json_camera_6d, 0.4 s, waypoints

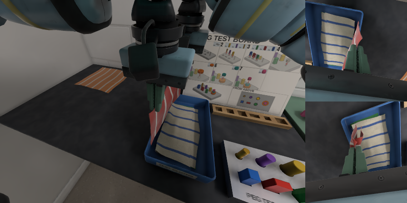R 89 -104 363, -1 72 69, 92 28 -27, 2. L 7 8 243, 1 74 68, -92 -25 29, 2. Base. Head 6 43. Camera 363, 0 -73 -68
{"right": {"position": [0.089, -0.104, 0.363], "rotation": [0.390, -0.632, 0.670, 0.921, 0.279, -0.273], "gripper": 0.002}, "left": {"position": [0.007, 0.008, 0.243], "rotation": [-0.380, 0.629, -0.678, -0.925, -0.252, 0.285], "gripper": 0.002}, "base": [0.000, 0.000, 0.000], "head": [0.098, 0.752]}

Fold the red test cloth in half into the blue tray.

{"right": {"position": [0.080, -0.087, 0.380], "rotation": [0.306, -0.654, 0.692, 0.952, 0.223, -0.211], "gripper": 0.003}, "left": {"position": [0.015, 0.029, 0.256], "rotation": [-0.293, 0.652, -0.699, -0.956, -0.188, 0.225], "gripper": 0.003}, "base": [0.000, 0.000, 0.000], "head": [0.098, 0.752]}
